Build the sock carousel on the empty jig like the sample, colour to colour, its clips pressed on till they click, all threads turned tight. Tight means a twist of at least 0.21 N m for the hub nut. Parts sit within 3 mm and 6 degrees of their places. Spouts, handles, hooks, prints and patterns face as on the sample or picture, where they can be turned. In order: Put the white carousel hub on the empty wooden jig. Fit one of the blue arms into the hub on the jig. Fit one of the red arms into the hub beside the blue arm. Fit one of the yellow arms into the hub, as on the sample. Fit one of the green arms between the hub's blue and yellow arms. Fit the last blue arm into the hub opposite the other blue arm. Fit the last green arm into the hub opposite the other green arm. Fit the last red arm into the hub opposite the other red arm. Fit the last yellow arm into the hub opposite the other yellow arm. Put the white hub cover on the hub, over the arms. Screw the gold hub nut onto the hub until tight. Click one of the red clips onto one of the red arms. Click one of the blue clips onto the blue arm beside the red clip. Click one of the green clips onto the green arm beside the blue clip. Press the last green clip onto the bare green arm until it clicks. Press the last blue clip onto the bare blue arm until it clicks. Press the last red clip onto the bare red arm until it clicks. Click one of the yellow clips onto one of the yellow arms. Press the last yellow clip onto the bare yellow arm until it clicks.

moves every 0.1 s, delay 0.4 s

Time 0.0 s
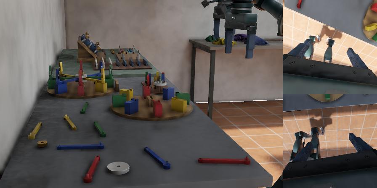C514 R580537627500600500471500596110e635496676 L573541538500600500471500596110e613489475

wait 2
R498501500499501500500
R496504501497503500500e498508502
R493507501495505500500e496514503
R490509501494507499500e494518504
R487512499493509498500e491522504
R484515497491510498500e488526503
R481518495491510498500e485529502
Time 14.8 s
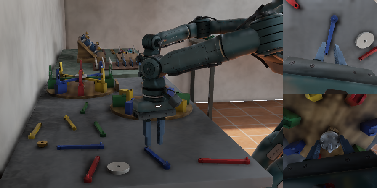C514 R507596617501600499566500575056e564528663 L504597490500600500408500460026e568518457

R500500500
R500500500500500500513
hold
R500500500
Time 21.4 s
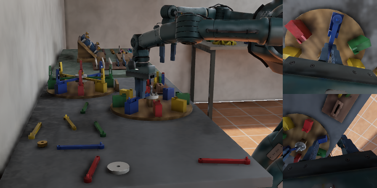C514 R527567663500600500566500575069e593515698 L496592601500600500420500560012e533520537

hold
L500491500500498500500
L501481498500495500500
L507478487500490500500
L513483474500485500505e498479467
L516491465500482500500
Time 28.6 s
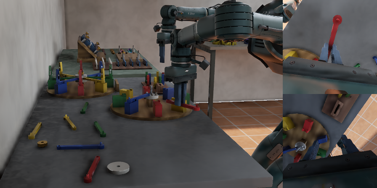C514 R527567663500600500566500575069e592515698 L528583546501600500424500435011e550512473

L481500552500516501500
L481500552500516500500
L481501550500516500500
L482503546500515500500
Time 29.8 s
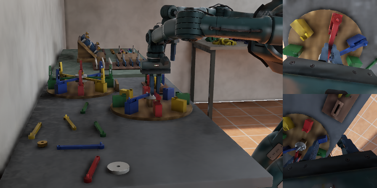C514 R527567663500600500566500575069e592515698 L510588597500600500401500486011e532517527

L499500499
hold
L500500499
hold
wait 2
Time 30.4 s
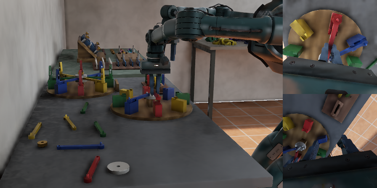C514 R527567663500600500566500575069e593515698 L510587597500600499401500486011e532517527

L500503500
L500505500
L500508500
L500508500
L500508500
L500506500
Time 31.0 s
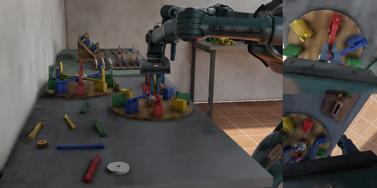C514 R527567663500600500566500575069e593515698 L510589597500600499401500486011e532517527

hold
L500501500
hold
hold
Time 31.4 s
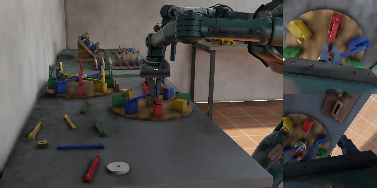C514 R527567663500600500566500575069e593515698 L510592597500600499401500486011e532519527

L500500500500500500510
hold
hold
hold
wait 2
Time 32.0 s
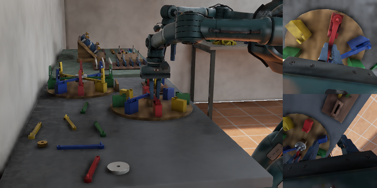C514 R527567663500600500566500575069e593515698 L510592597500600500401500486021e532519527

L500493500
L500485500
L500476500
L500472500
L500474500
L500481500
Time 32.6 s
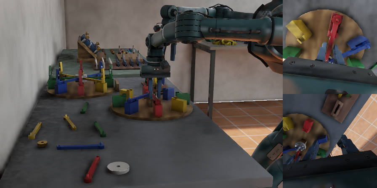C514 R527567663500600500566500575069e593515698 L510589597500600500401500486021e532518527

L500491500
hold
hold
hold
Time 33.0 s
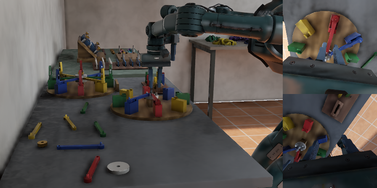C514 R527567663500600500566500575069e593515698 L510579597500600500401500486021e533513526

L500500500
B500501498
B500502493
B500503484
B500504475
B501506467
B501508459
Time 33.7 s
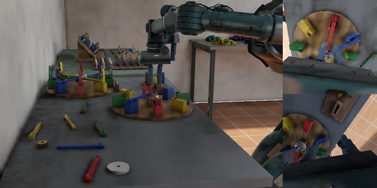C514 R527567663500600500567500575069e593515698 L510578597500600499401500487021e532512526

B502510451
B502511444
B502512437
B502513432
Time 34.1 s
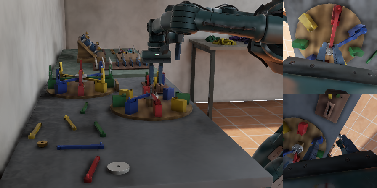C514 R535567670500600500573500568069e604515699 L512578606500600499400500496021e527512533

B503514427
B503515422
B503516419
B503516417
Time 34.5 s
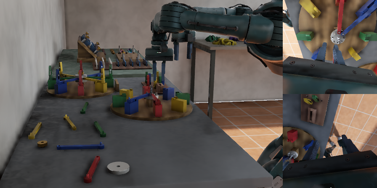C514 R549567680500600500583500556069e618515699 L516578621500600499401500511021e521512544

B503516415
B503516414
B503517414
B503517415
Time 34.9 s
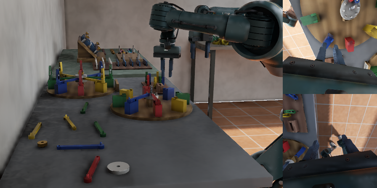C514 R575567692500600500594500533069e650515692 L528578643500600499407500536021e513512570

B503516417
B503515420
B503514424
B503514428
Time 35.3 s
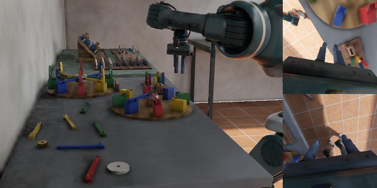C514 R603567697500600500600500509069e675515678 L545578661500600499419500558021e513512594

B503513434
B502512440
B501510446
B501509453
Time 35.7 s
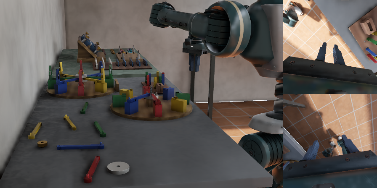C514 R628567696500600500599500486069e694515661 L564578673500600499434500575021e517512616

B501507461
B501506470
B501504478
B501503486
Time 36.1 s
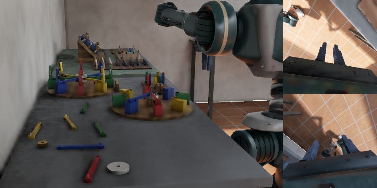C514 R646567691500600500596500470069e705515646 L579578679499600499447500585021e523512630

hold
hold
hold
hold
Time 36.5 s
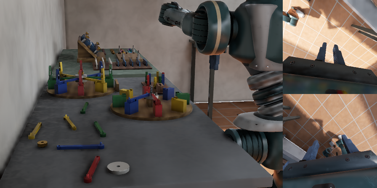C514 R653567688500600500593500464069e710515639 L586578681499600500453500588021e527512636

L499500499500499500505
L494500496500496500500
L488500491500492500500
L480500485500487501500
L475500480500483501500
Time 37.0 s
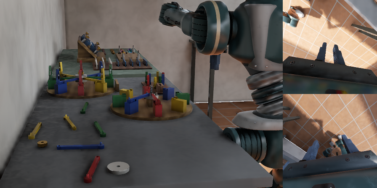C514 R653567688500600500593500464069e709515639 L586578681500600500453500588021e527512636

L471500478500481501500
L470500477499481500500
L471500477499481501500
L471500477499480501500
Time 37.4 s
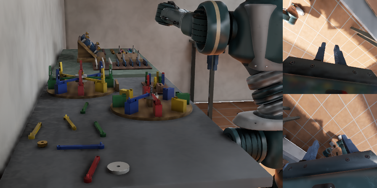C514 R653567688500600500593500464069e709515639 L581578678499600500443500582026e521512634

L470500477500480501500
L470500477500480501500
L471500477500481501500e477495477
L471500478499481501500
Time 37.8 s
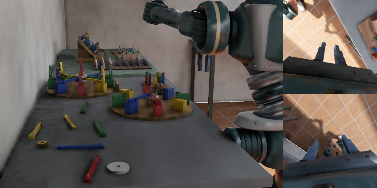C514 R653567688500600500593500464069e709515639 L567578668498600499421499561026e505510625

L471499478500481501500
L470500477500480501500
L471500477500480501500
L471500477499481502500
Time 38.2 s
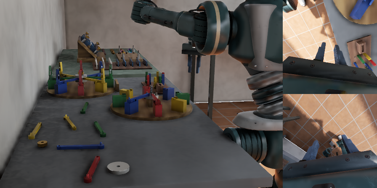C514 R653567688500600500593500464069e709515639 L556578659497600499408498539026e497509617

L470500477500481502500
L470500477500480501500
L470500477500480501500
L471500477500481502500
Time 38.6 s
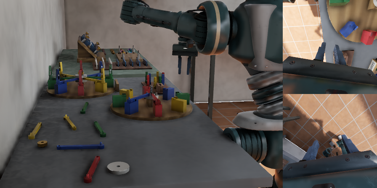C514 R653567688500600500593500464069e709515639 L542578649497600498400497508026e485510603

L471500477500481502500
L470500477500480502500
L470500478500481501500
L470501477500481501500
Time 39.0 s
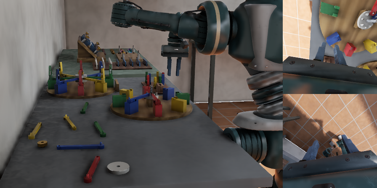C514 R653567688500600500593500464069e709515639 L529578640496600497402495479026e477513588

L470500477501480502500
L470500477501480502500
L471500477500480502500
L470500477500481502500
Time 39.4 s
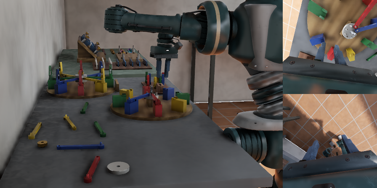C514 R653567688500600500593500464069e709515639 L517578630495600496412494453026e473517571

L470500477500481502500
L470500476501480502500e508515465
L471500477501480502500e509518468
L471500477501481502500e510516469
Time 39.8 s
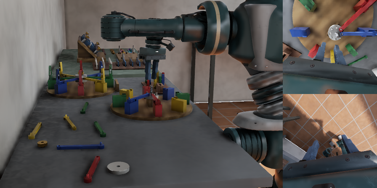C514 R653567688500600500593500464069e709515639 L504578621494600495429492430026e473523555

L470500477500481502500e510511472
L471500476500480502500e511510474
L470500477501480502500e512511476
L471500477501481502500e511505478
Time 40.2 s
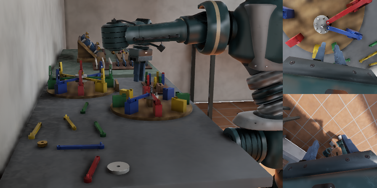C514 R653567688500600500593500464069e709515639 L493578613493600495449492414026e475528543

L470500477501481503500e510498480
L471500477501481503500e510494480
L471500477501480502500e509493483
L470500477501480502500
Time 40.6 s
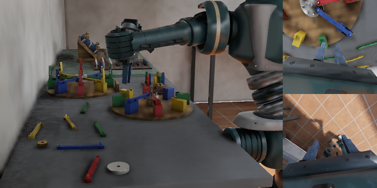C514 R653567688500600500593500464069e709515639 L479578602492600494479493403026e481533530

L470500477502481503500
L470499477502481503500
L471500476501480502500
L471500477501480502500e506505493
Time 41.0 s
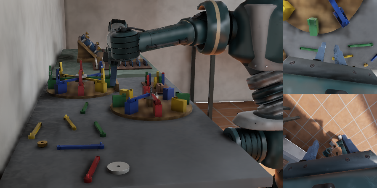C514 R653567688500600500593500464069e709515639 L466578593491599493508494400026e485531522

L471500477501481503500
L471500477502481503500
L471500477502481502500
L471500477502481502500
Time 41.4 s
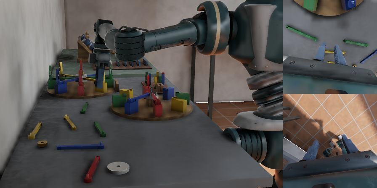C514 R653567688500600500593500464069e709515639 L454578584490599493535497407026e488532518

L470500477501481503500e500504501
L470500477501480503500
L471501478502480503500
L471501477502481503500
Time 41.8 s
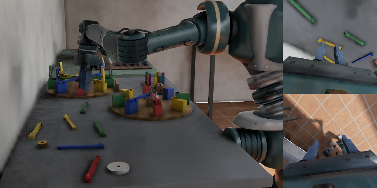C514 R653567688500600500593500464069e709515639 L441578575489599493560500420026e489532516

L471503477502481503500
L472506478502481503500
L472510478501481503500e495504508
L473513479501481503500
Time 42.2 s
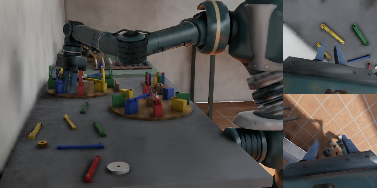C514 R653567688500600500593500464069e709515639 L429578565488599492580505440026e488533517

L476519482502481503500
L479524483502481503500
L484529488502481503500
L490530492502482503500
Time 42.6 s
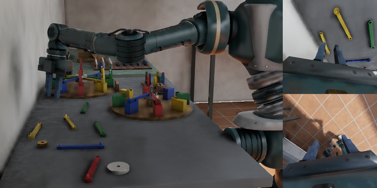C514 R653568688500600500593500464069e709515639 L418581557487599491592509462026e487533519

L495526496502487502500
L498519498501492501500
L499510500501496501500e500506502
hold
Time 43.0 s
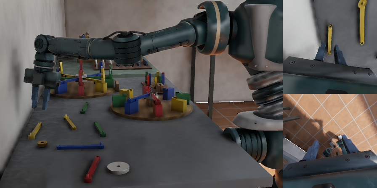C514 R653567688500600500593500464069e709515639 L408592550486598490599513492026e484535524

hold
hold
hold
hold
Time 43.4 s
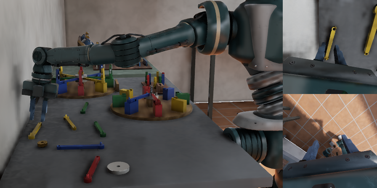C514 R653567688500600500593500464069e709515639 L407599550485598490599515503026e484537525

L501500500
hold
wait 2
L499508500497499500500
L498515500495499500490
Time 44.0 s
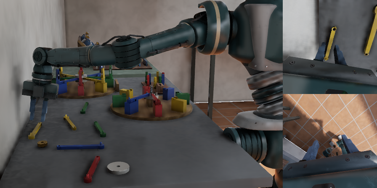C514 R653567688500600500593500464069e709515639 L407599549485598490599515503026e484537525

L498517500496500500500
L499514499498500500500
L500508500
hold
hold
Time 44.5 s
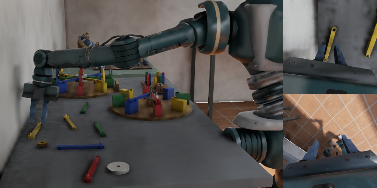C514 R653567688500600500593500464069e709515639 L407603549485598485599515503021e483537527

L500500500500500500484
hold
hold
hold
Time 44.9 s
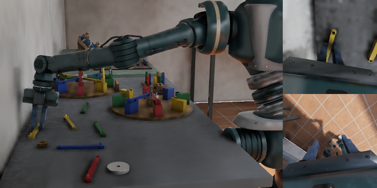C514 R653567688500600500593500464069e709515639 L407606549485598484599515503016e483538528

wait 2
L500491500500501500500
L500481500500504499500
L503472502500510498500e501495494
L506469506500515497500e503495492
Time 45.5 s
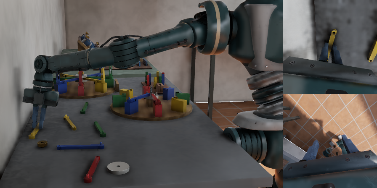C514 R653567688500600500593500464069e709515639 L407605549485598484599515503011e483538528

L511469510499518497500e504493490
L515471514499518497500e505494490
L520476518500518497500e506498490
L523482521500519497500
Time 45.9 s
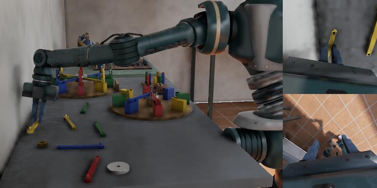C514 R653567688500600500593500464069e709515639 L408597550486598486599514494011e484536525

L525488523500519497500
L527491525500519497500
L527494525501518497500
L528496525501519497500e504502495
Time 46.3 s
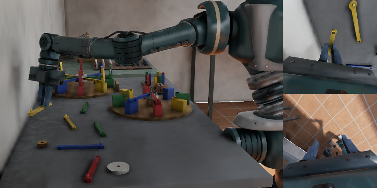C514 R653567688500600500593500464069e709515639 L415586556486598489594510468011e486534521

L527499525500519498500e503504497
L527500525500519498500
L527500525501518498500
L528500525501519498500
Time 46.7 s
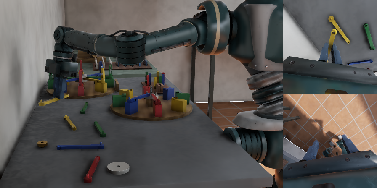C514 R653567688500600500593500464069e709515639 L426582566487599493582507443011e488534518

L528500525501519499500e500500500
L527500526500519499500e498502503
L527500526500519499500
L528500526501519499500
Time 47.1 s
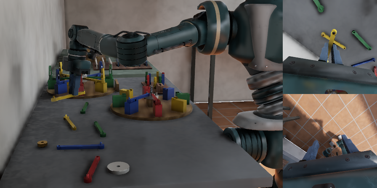C514 R653567688500600500593500464069e709515639 L438582576488599497564505423011e489534517

L528500525501519499500
L527500525501519500500e495500507
L527500525501519500500e494500509
L528500525501518500500e493499511
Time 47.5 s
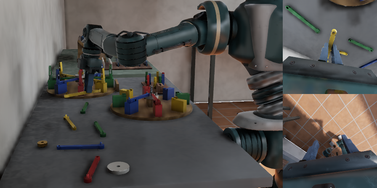C514 R653567688500600500593500464069e709515639 L448582585489599500543505410011e488534518

L528500525501518500500e492496512
L527500526501519500500e491497514
L527500526501519500500
L527500525501519501500
